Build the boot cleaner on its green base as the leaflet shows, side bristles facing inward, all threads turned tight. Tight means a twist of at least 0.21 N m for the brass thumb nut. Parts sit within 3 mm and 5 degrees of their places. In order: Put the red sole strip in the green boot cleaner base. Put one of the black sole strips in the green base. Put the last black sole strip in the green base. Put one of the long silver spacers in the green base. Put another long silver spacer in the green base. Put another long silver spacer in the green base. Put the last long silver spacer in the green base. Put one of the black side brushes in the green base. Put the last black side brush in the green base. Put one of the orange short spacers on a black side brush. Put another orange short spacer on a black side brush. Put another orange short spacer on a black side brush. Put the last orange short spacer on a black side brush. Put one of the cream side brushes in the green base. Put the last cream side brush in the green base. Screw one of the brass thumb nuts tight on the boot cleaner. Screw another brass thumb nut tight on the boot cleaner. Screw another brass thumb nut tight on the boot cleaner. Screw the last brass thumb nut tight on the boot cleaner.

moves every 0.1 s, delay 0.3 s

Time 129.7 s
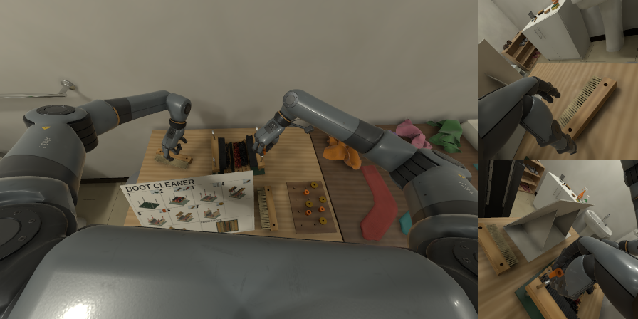C561 R527640339497600498411496454009t517534622i525560624m506559624r486542556e601580285 L430660354507600507552491585086t517505624i528402625m506402625r487460567e410568303 E504560

L491522500501492500500
L497516500501496500500
L500508499
hold
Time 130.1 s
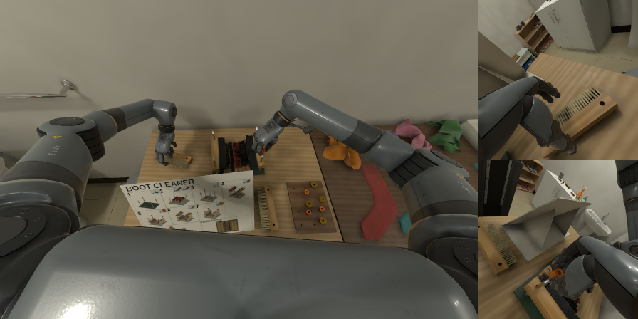C561 R527641339497600499411497455009t517534622i525560624m506559624r486542556e601580286 L419670354506599509531490595086t517505624i528402625m506402625r487460567e412574302 E504560

hold
R500500500
hold
R501502501500500501500
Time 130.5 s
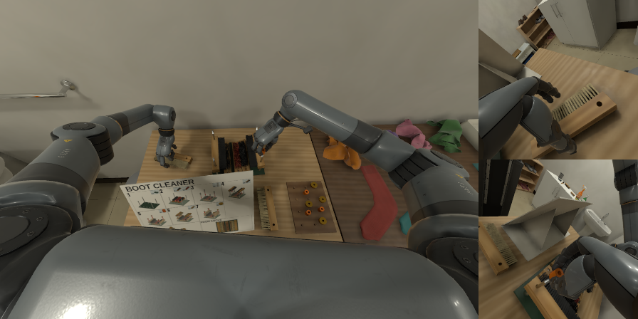C561 R527641339497600499411497455009t517534622i525560624m506559624r486542556e601580285 L418675354506599510527489596086t517505624i528402625m506402625r487460567e414577302 E504560

R502504501500500502500
R502506500500499502500e501500500
R501506500500499502500
R501506501
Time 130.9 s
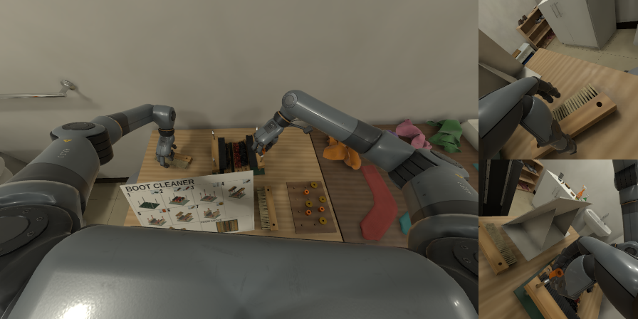C561 R527641339496600498411496455009t517534622i525560624m506559624r486542556e601581285 L418675354506599510527489596086t517505624i528402625m506402625r487460567e414577301 E504560

R501506500
R500504499
L500500500
Ri499485494m500487493
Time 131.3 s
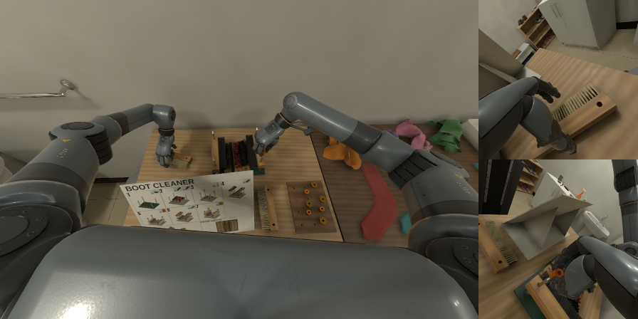C561 R527643339494600498411494454009t517534622i525560624m506559624r486542556e601581285 L418674354506599510527489596086t517505624i528402625m506402625r487460567e413577301 E504560

hold
R500501500
R500507500
R500515500
R500525500
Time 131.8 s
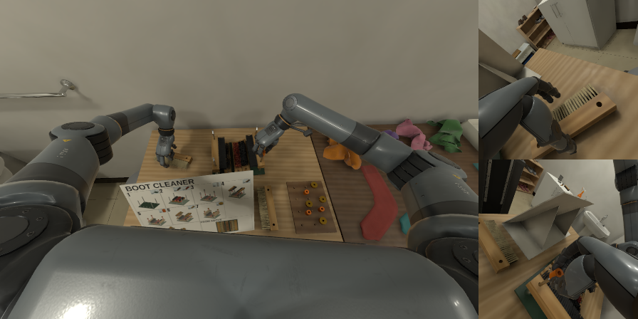C561 R527644339494600498411494454009t517534622i525560624m506559624r486542556e601581285 L418674354506599510527489596086t517505624i528402625m506402625r487460567e413577302 E504560

R501531500
R500527500
R500518500
R500509500
